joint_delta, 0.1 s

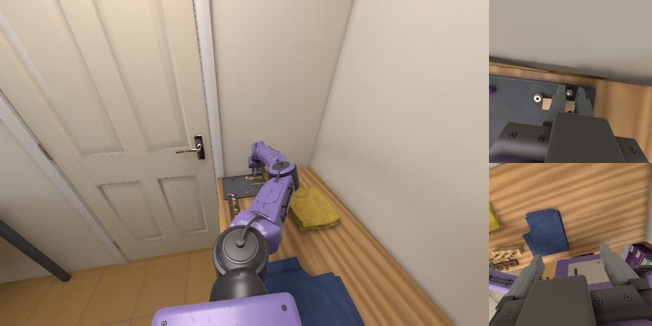R joints 148 2 83 62 88 145 -170, 355 46 496, 0 0 -100, 0 -100 0, 94. L joints 91 51 -72 48 97 -64 10, 210 895 43, -1 37 -93, 100 3 0, 19. Torso joints 699. Base. Head 84 33. Camera 59 89 635, 9 83 -55, 99 -10 0

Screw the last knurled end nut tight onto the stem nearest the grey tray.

R500501500501500500500500 L468510533480494519503500 B500500500
